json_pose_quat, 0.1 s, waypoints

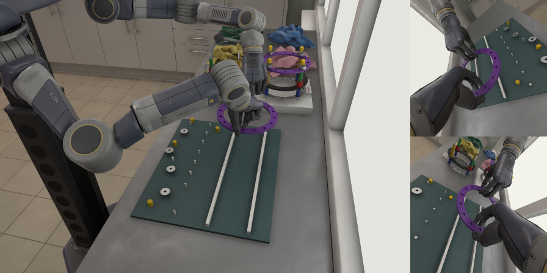R 577 -36 125, 0 0 -100, 20 98 0, 16, tips 15 32 124, 24 62 125, 7 63 125, -9 40 58, -21 40 53. L 577 123 126, 1 0 -100, -21 98 0, 16, tips 15 -33 124, 24 -63 125, 7 -64 125, -9 -41 58, -21 -40 53. Base. Camera 675 -721 641, -22 76 -62, 97 24 -4
{"right": {"position": [0.577, -0.036, 0.125], "rotation": [0.002, 0.103, 0.995, 0.000], "gripper": 0.016, "thumb": [0.015, 0.032, 0.124], "index": [0.024, 0.062, 0.125], "middle": [0.007, 0.063, 0.125], "ring": [-0.009, 0.040, 0.058], "little": [-0.021, 0.040, 0.053]}, "left": {"position": [0.577, 0.123, 0.126], "rotation": [0.004, -0.105, 0.994, 0.001], "gripper": 0.016, "thumb": [0.015, -0.033, 0.124], "index": [0.024, -0.063, 0.125], "middle": [0.007, -0.064, 0.125], "ring": [-0.009, -0.041, 0.058], "little": [-0.021, -0.040, 0.053]}, "base": [0.000, 0.000, 0.000]}

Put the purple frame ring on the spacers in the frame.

{"right": {"position": [0.555, 0.018, 0.147], "rotation": [0.002, 0.106, 0.994, -0.001], "gripper": 0.002, "thumb": [0.017, 0.048, 0.119], "index": [0.023, 0.054, 0.123], "middle": [0.006, 0.054, 0.122], "ring": [-0.010, 0.041, 0.057], "little": [-0.021, 0.041, 0.051]}, "left": {"position": [0.554, 0.177, 0.147], "rotation": [0.000, -0.106, 0.994, 0.002], "gripper": 0.002, "thumb": [0.017, -0.049, 0.118], "index": [0.023, -0.055, 0.122], "middle": [0.006, -0.056, 0.122], "ring": [-0.010, -0.042, 0.056], "little": [-0.021, -0.041, 0.051]}}
